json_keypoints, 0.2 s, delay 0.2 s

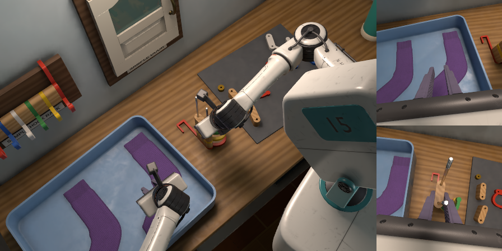R 509 -117 136, 45 -13 -88, -27 -96 0, 23. L 518 148 146, 55 -15 -82, -26 -97 0, 27. Base. Camera 98 384 1331, 33 -34 -88, -81 -59 -8
{"right": {"points": [454.4, -100.8, 241.8, 514.7, -95.9, 135.9, 502.9, -137.3, 136.0]}, "left": {"points": [451.5, 165.9, 244.7, 511.9, 125.6, 146.4, 524.1, 171.0, 146.5]}, "base": [0.0, 0.0, 0.000]}

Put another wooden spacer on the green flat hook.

{"right": {"points": [454.6, -100.6, 238.7, 517.0, -88.1, 132.8, 500.9, -144.9, 133.1]}, "left": {"points": [451.5, 165.9, 244.7, 511.9, 125.5, 146.4, 524.2, 170.9, 146.5]}, "base": [-0.1, 0.0, 0.000]}
